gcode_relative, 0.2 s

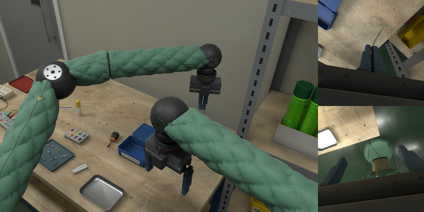R 543 15 345, 0 0 -100, 0 -100 0, 110. L 932 144 303, 0 0 -100, 54 -84 0, 4. Camera 144 -273 940, 63 50 -59, 63 -77 2

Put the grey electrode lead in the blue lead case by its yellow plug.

T2 G91 G1 X5.9 Y-14.6 Z53.8 A0.0 B0.1 C5.7 S0.4
